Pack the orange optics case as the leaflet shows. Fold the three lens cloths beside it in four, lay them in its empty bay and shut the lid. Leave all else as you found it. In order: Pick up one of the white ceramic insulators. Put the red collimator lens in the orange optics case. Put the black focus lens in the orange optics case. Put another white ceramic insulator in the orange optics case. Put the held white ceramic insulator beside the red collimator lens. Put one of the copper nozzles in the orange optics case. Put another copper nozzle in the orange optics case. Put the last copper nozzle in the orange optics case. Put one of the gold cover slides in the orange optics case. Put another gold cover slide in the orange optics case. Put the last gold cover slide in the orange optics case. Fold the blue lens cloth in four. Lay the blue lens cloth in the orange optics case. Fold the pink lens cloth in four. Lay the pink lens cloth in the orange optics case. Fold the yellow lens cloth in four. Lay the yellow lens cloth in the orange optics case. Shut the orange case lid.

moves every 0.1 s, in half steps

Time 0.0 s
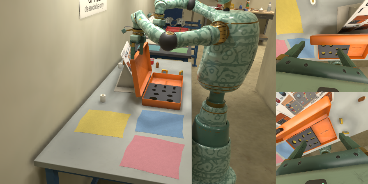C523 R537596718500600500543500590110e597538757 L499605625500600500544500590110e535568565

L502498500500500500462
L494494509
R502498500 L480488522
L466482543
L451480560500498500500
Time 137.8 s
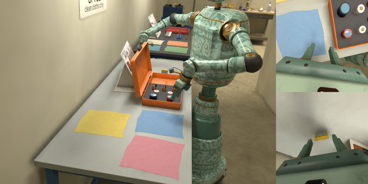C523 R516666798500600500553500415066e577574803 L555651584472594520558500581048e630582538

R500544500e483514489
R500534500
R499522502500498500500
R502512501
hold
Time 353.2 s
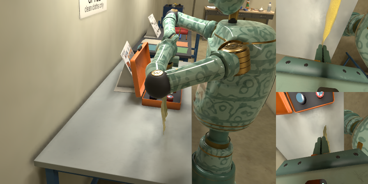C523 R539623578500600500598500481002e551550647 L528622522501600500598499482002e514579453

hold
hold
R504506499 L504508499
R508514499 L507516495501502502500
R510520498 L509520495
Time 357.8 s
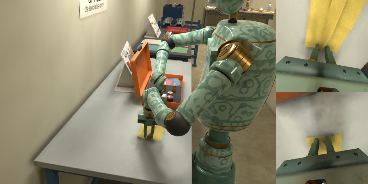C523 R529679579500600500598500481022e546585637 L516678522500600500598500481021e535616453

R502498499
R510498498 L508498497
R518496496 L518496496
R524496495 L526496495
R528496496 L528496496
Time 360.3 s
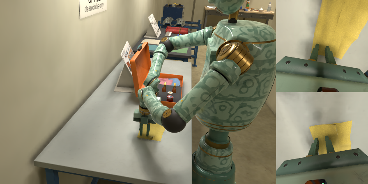C523 R520680572501600500598499480022e543587629 L511679529500600499598500479021e533618461

R538500494 L538498493
R540500494 L540500492
R542500493 L540500492
R542500493 L540500494
R540500494 L542500493
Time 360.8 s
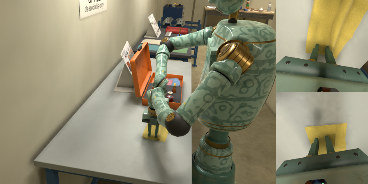C523 R531680570500600500598500480022e544588630 L522679527500600499598500479021e537619457

R540498494 L542500493
R540498494 L542498493
R540498494 L540498492
R538496493 L536496493
R534492494 L532492495
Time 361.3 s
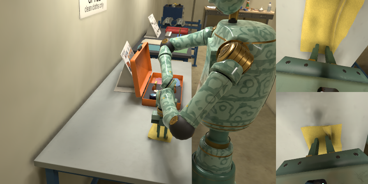C523 R543679568500600500598500480022e544589631 L533679525500600499598500479021e540621454

R524482495 L522482496
R512470498 L512470498
R498456501 L498456501
R488450502e489460506 L488450502
R490468502 L490468502
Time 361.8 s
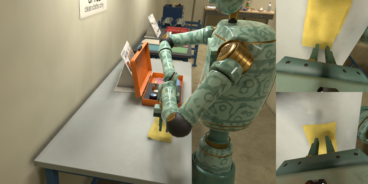C523 R543669568500600500598500480022e543583632 L534669525500600500598500479021e537618453

R496490501 L496488499
L500498500500500500500
R500498500
R500498500500500500520 L501500497500500500540
R499498496500494500500 L498494488500500500540
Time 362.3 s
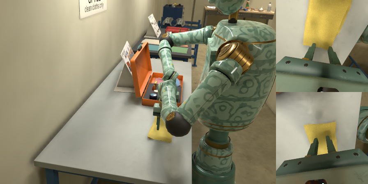C523 R543669568501600500598499480041e543582633 L534668524500600499598500479057e536617453

R497498492500484500500 L495488474500500500528
R495496487501474502500 L491482458
R492494484501468502500 L488480449500498500500
R491492482500466500500 L488478443e515474443
R492492484500464500500 L487476441
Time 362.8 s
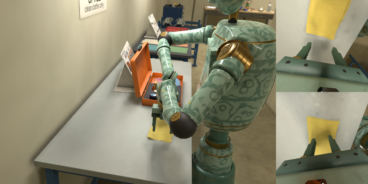C523 R541668564500600500600500507042e540579628 L531663511500600500598500480070e538611442

R492494484500464500500 L486474439500498500500
R494496483500464500500 L486474439
R494498483500464500500 L488476438500498500500
R494498483500464500500 L488478438
R494500485500466500500 L488478438
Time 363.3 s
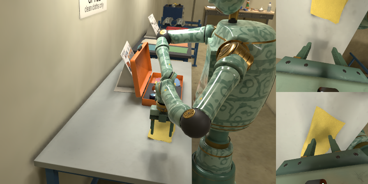C523 R539667560500600500593500538042e537575622 L528657496500600500598500482070e543600426

R496502484500466500500 L489478440500498500540
R496502484500464500500 L489482447
R496504484500464500500 L491486452
R496506484500464500500 L492488456
R496506484500466500500 L493488458
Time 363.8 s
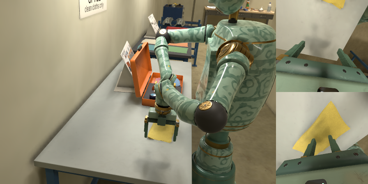C523 R538669555500600500572500569042e535573616 L525652481500600500598500482110e550588415

R498506484500466500500 L493488458
R496508484500464500500 L492490456
R498508484500464500500 L492492456
R497508486501464502500 L493492458
R499508485500464500500 L494492460
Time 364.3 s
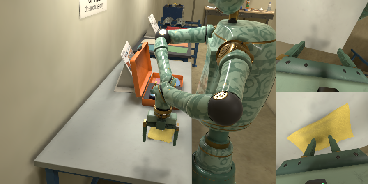C523 R537671551500600500545500589042e534572609 L523650470500600500598500482110e557578409

R499508485500466500500 L494490462
R498506488500474500500 L495492468
R498504490500480500500 L498494477
L500496487
hold
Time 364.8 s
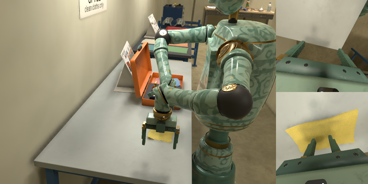C523 R537672548500600501528499596042e533572604 L522648463500600500598500482110e561571407

L500500500
hold
R502502499
R504512499498498501500
R506524500498496501500
R506528500
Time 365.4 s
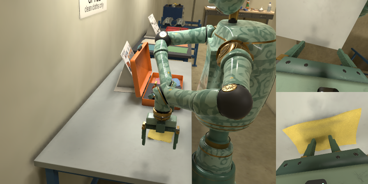C523 R537676548500600500526500597042e533574604 L522648463500600500598500483110e561571407

R506524500500498500500
R504518499
R504516499
R504512501
R503508501
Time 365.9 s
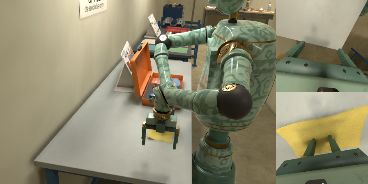C523 R538680548500600500526500597042e534578603 L522648463500600500598500483110e561571407

R500502500500500500497
hold
hold
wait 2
R501502502498500501494
hold
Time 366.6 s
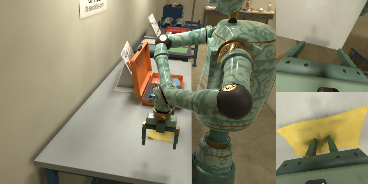C523 R538680548500600500526500597034e534578603 L522648463500600500598500483110e561571407

R500502500500500500500
hold
R500502500500500500493
hold
hold
hold
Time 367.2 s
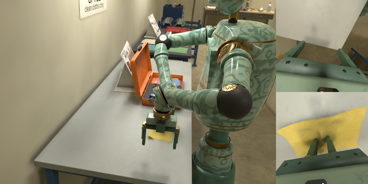C523 R538680548500600500526500597027e534578603 L522648463500600500598500483110e561571407

R500502500500500500494
hold
hold
hold
R501502502498500501493
hold
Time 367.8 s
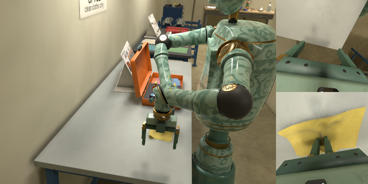C523 R538680548500600499525501597015e534578603 L522648463500600500598500483110e561571407

R500502500500500500500
hold
R500502500500500500495
hold
hold
hold
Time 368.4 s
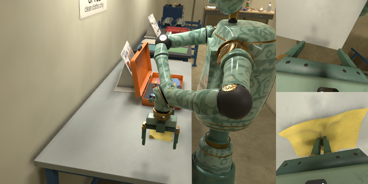C523 R538680548500600500525500597010e534578603 L522648463500600500598500483110e561571407

R500502500500500500495
R500502500500500500495
hold
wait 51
R500502500500500500514
hold
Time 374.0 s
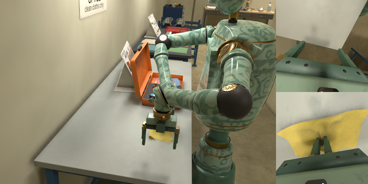C523 R538680548500600500525500597016e534578603 L522648463500600500598500483110e561571407

hold
hold
R503502501500500500512
hold
hold
R501502502
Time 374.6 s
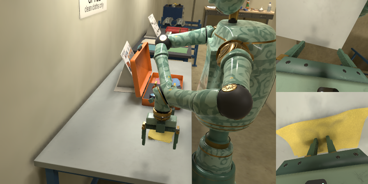C523 R538680548500600500525500597027e534578603 L522648463500600500598500483110e561571407

R501502502500500500513
hold
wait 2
R501498502
R501490502
R501484502500500500514
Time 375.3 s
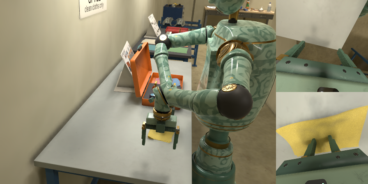C523 R539680548500600500525500597040e534578603 L522648463500600500598500483110e561571407

R500486500
hold
R502498499
hold
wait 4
R499506503
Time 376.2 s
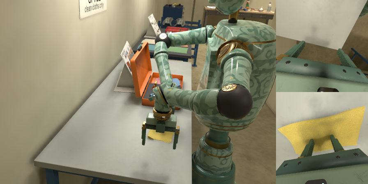C523 R539678548500600500525500597054e534576603 L522648463500600500598500483110e561571407

R499514503500502500500
R498514501
R498508501
R500504500
hold
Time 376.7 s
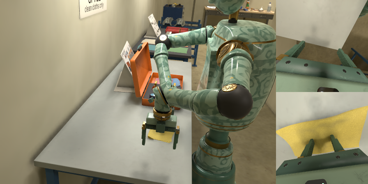C523 R538680548500600500526500597055e534578603 L522648463500600500598500483110e561571407

R500502500501500502494
hold
hold
hold
hold
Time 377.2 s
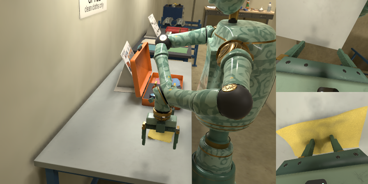C523 R538680548500600500526500597049e534578603 L522648463500600500598500483110e561571407

hold
hold
hold
R501502502498500501495
hold
hold
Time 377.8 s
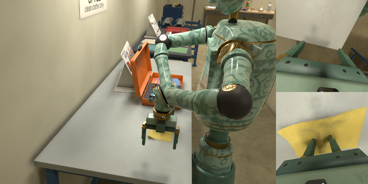C523 R538680548499600500526501596044e534578603 L522648463500600500598500483110e561571407

R500502500
R500502500500500500495
hold
hold
hold
R500502500500500500494
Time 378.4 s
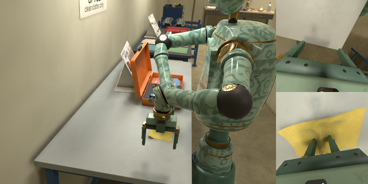C523 R538680548500600500526500596039e534578603 L522648463500600500598500483110e561571407

hold
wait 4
R500502500500500500494
hold
hold
hold
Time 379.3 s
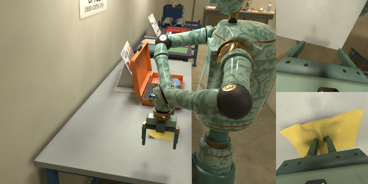C523 R538680548500600500526500596028e534578603 L522648463500600500598500483110e561571407

R503502501500498500495
hold
R500502500500500500500
hold
R500502500500500500495
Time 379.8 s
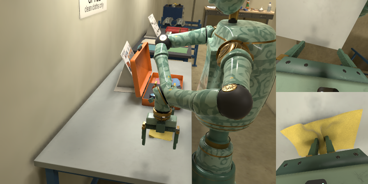C523 R538680548500600500526500597023e534578603 L522648463500600500598500483110e561571407

hold
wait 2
R503502501500500500494
hold
hold
R500502500
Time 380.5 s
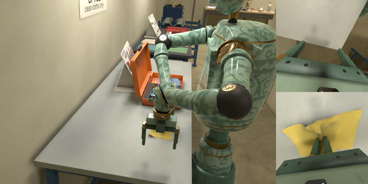C523 R538680548500600500526500597013e534578603 L522648463500600500598500483110e561571407

R500502500500500500493
R501502502500500500493
R501502502
hold
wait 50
R501500502
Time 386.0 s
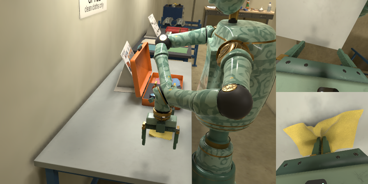C523 R538680548500600500526500597008e534578603 L522648463500600500598500483110e561571407

R501496502
R501490502
R500484500
R500480500
R501480502499500498495
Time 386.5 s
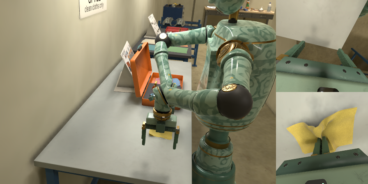C523 R538677548500600500526500597003e534576603 L522648463500600500598500483110e561571407

R501484502
R500488500
hold
hold
hold
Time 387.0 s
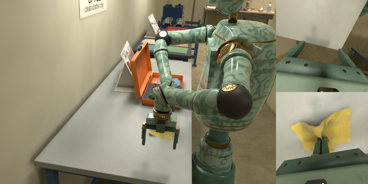C523 R538675548500600500526500597003e533574604 L522648463500600500598500483110e561571407

R502494499
R502488499
R500484500501498502500
R500484500
R500482500
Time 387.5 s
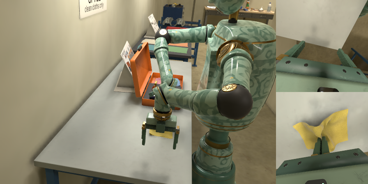C523 R538671548500600500525500597003e533571604 L522648463500600500598500483110e561571407

R500482500
R500484500
R500488500
hold
hold
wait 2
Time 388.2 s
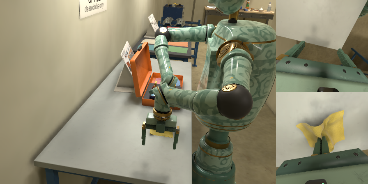C523 R538668548500600500525500597003e533569605 L522648463500600500598500483110e561571407

R502492499
R500486500
R501478502
R501474502
R500472500
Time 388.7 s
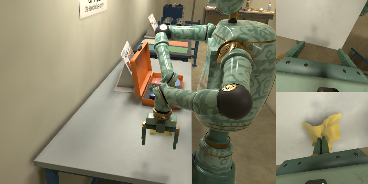C523 R538664548500600500525500597003e533566606 L522648463500600500598500483110e561571407

R500470500
R500470500
R498470501
R498470501500502500500
R497470503
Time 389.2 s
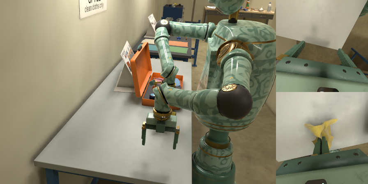C523 R537656548499600500526500597003e533560607 L522648463500600500598500483110e561571407

R493470505501502497500
R491470505501502497500
R489470506500504500500
R489472506
R489476506500502500500
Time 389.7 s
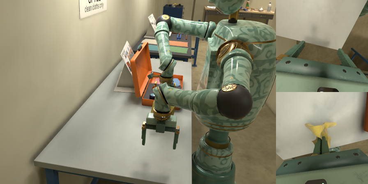C523 R535647550500600500528500596003e534554610 L522648463500600500598500483110e561571407

R493482505500502500500
hold
hold
hold
hold
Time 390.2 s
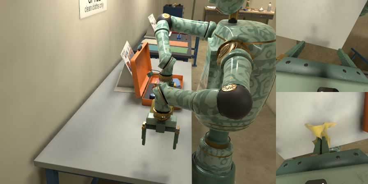C523 R534646550500600500529500596003e534552611 L522648463500600500598500483110e561571407

hold
hold
hold
hold
hold
hold
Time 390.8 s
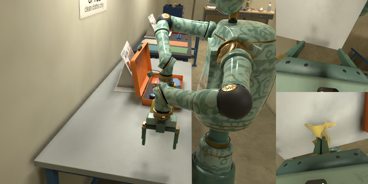C523 R534646550500600500529500596003e534552611 L522648463500600500598500483110e561571407

R498492511500504500500
R496486525500508500500
R495478538500510500500
R494474547500514500500
R493472551500516500500
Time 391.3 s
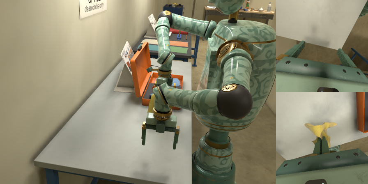C523 R533642556500600500535500594003e537549619 L522648463500600500598500483110e561571407

R493472551502514499500
R494474553502514499500
R496476553502516499500
R497478555500516500500
R500480558500516500500
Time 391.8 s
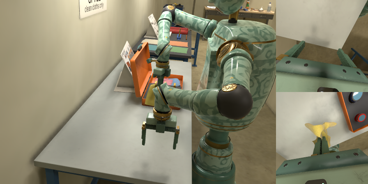C523 R531635572500600500549500587003e543543633 L522648463500600500598500483110e561571407

R502482563500518500500
R503486567502520499500
R506490570502522499500
R509494571502522499500
R510496573500520500500
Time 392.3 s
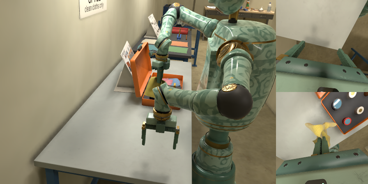C523 R532631591500600500565500576003e555541649 L522648463500600500598500483110e561571407

R512498572500520500500
R512498572502522499500e559516557
R513498570502522499500e561534556
R511498571500520500500e566534552
R512500572500520500500e568530545
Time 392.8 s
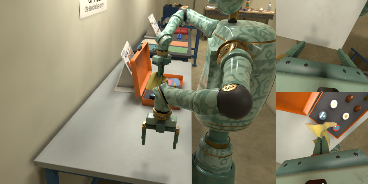C523 R535631610500600499578500562003e572546665 L522648463500600500598500483110e561571407

R512500572502522499500e568530541
R511498571502522499500e569532537
R511498571502520499500e563532528
R512500572502520499500
R512500572502520499500
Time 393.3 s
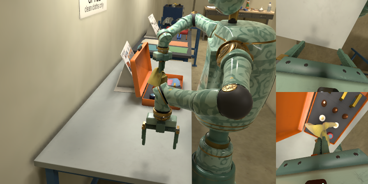C523 R538631630500600500589500545003e591554674 L522648463500600500598500483110e561571407

R509500571501518502500
R509500571501518502500e554522512
R510500573502520499500e548520510
R510500573502518499500
R509500571502518499500
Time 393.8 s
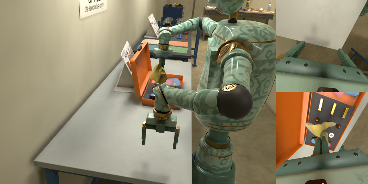C523 R541631650500600500596500529003e606559677 L522648463500600500598500483110e561571407

R509500571500518500500
R509500571500518500500
R509500571502518499500
R509500571502518499500
R509500571500518500500
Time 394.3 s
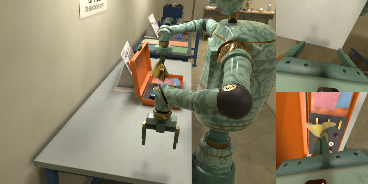C523 R544631669500600500599500512003e613562677 L522648463500600500598500483110e561571407

R509498571501518502500
R509500571503518501500
R509500571502518499500
R507502572502518499500
R506504570502516499500
